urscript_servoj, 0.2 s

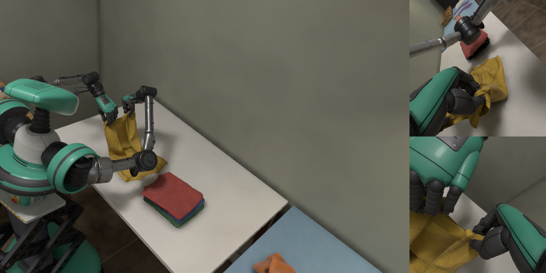R joints 87 24 -39 86 89 -95 -29, 552 -34 188, -1 7 -100, 10 99 7, 3, tips 15 30 124, 21 47 125, 4 48 126, -13 48 121, -28 49 109. L joints 101 35 -61 112 103 -78 -18, 426 -18 188, 9 -2 -100, 8 100 -1, 0, tips 18 -45 123, 20 -62 124, 5 -53 128, -13 -51 122, -27 -53 110. Torso joints 140. Base. Camera -484 -974 1197, 72 33 -61, 54 -82 18
servoj([1.5138, 0.4118, -0.6847, 1.5041, 1.5579, -1.6578, -0.5055]) # right
rq_move(248) # right
set_thumb([0.015, 0.030, 0.124]) # right
set_index([0.021, 0.047, 0.125]) # right
set_middle([0.004, 0.048, 0.126]) # right
set_ring([-0.013, 0.048, 0.121]) # right
set_little([-0.028, 0.049, 0.109]) # right
servoj([1.7559, 0.6161, -1.0651, 1.9578, 1.8018, -1.3677, -0.3149]) # left
rq_move(255) # left
set_thumb([0.018, -0.045, 0.123]) # left
set_index([0.020, -0.062, 0.124]) # left
set_middle([0.005, -0.053, 0.128]) # left
set_ring([-0.013, -0.051, 0.122]) # left
set_little([-0.027, -0.053, 0.110]) # left
set_torso([0.140])
set_base([0.000, 0.000, 0.0000])

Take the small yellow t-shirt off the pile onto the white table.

servoj([1.4820, 0.3688, -0.7292, 1.4943, 1.5093, -1.6081, -0.5069]) # right
rq_move(255) # right
set_thumb([0.021, 0.071, 0.104]) # right
set_index([0.018, 0.026, 0.113]) # right
set_middle([0.005, 0.035, 0.118]) # right
set_ring([-0.013, 0.048, 0.122]) # right
servoj([1.6994, 0.7104, -1.0783, 2.0118, 1.7987, -1.3465, -0.3755]) # left
set_thumb([0.021, -0.080, 0.101]) # left
set_index([0.020, -0.045, 0.117]) # left
set_middle([0.005, -0.035, 0.118]) # left
set_ring([-0.013, -0.050, 0.122]) # left
set_little([-0.028, -0.053, 0.110]) # left
set_torso([0.142])
set_base([0.000, 0.000, 0.0002])
